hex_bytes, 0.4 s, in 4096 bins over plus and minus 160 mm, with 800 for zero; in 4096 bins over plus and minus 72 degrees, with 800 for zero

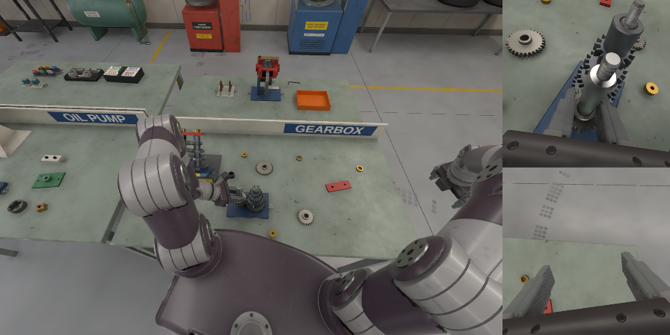R 632 572 289, 44 89 9, 20 1 -98, 94. L -47 759 359, 72 66 20, 28 -1 -96, 31. Base. Camera 1683, 0 83 55, 100 0 0

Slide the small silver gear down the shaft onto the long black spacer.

8008008008008008000107B17FE843800800800FFF800800800
